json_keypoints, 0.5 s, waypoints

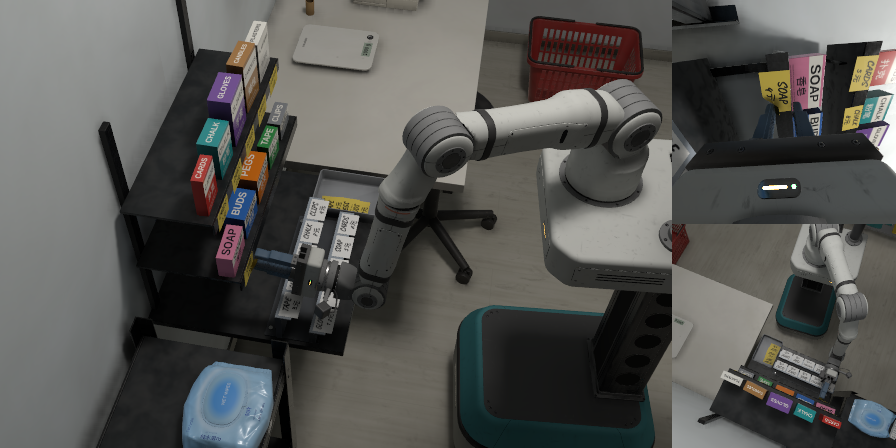R 728 211 155, 98 -11 14, -14 1 99, 26. Camera 487 1201 1446, 6 -65 -76, -100 -9 0
{"arm": {"points": [610.3, 223.5, 137.7, 731.7, 210.5, 132.5, 725.1, 211.0, 177.6]}}

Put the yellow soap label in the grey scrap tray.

{"arm": {"points": [611.3, 223.8, 124.4, 730.8, 210.9, 131.5, 728.0, 211.2, 151.3]}}
